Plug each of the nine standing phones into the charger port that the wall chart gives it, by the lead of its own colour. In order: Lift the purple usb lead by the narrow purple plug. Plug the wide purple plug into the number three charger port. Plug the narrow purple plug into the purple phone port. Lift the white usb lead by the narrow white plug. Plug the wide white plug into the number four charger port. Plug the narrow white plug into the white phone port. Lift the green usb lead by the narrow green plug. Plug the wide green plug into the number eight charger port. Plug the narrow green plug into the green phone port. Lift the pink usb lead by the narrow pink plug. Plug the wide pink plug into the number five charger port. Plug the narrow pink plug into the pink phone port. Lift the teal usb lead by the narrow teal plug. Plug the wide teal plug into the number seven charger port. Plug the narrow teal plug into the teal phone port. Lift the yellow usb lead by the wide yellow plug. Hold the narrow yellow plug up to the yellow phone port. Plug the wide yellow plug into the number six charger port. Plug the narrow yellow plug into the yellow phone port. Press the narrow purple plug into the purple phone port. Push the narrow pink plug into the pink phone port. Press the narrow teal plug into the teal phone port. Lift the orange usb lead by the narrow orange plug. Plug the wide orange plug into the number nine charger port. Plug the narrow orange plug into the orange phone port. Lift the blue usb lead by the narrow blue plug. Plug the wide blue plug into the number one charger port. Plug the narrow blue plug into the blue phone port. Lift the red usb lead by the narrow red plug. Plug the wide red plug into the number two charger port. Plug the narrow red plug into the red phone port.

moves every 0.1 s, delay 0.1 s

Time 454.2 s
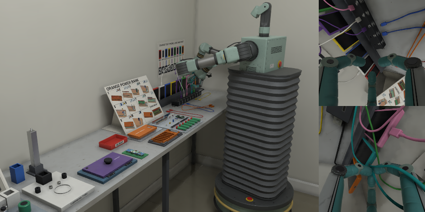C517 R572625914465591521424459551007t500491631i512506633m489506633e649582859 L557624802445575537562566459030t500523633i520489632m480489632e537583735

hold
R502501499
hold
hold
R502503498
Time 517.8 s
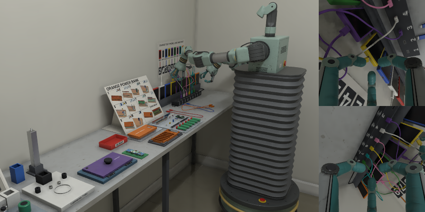C517 R584624844444574537438433541031t500477632i520512633m480512632e668605862 L530623840466591524576542449028t500522633i519489632m481489632e567573758

hold
hold
hold
hold
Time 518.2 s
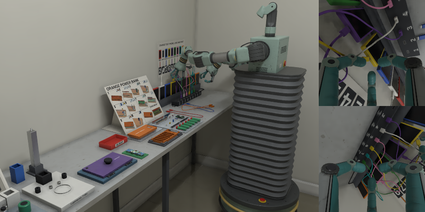C517 R584625844444574537438433541031t500477632i520512633m480512632e668605862 L530623840466591524576541449028t500522633i519489632m481489632e567573758

hold
hold
hold
hold
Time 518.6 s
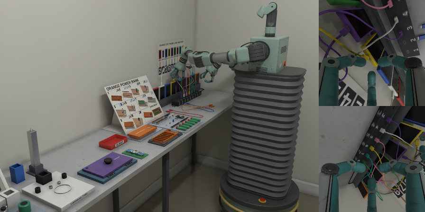C517 R584625844444574537438433541031t500477632i520512633m480512632e668605862 L530623840466591524576541449028t500522633i519489632m481489632e567573758

hold
hold
hold
hold
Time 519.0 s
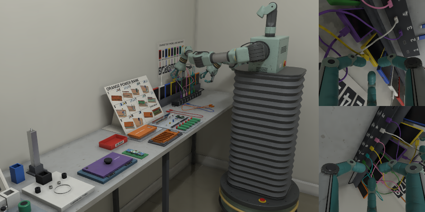C517 R584625844444574537438433541031t500477632i520512633m480512632e668605862 L530623840466591524576541449028t500522633i519489632m481489632e567573758

L502497498
L504494496
L507490493t500504500i503498501m497498501
L516486485500500501500
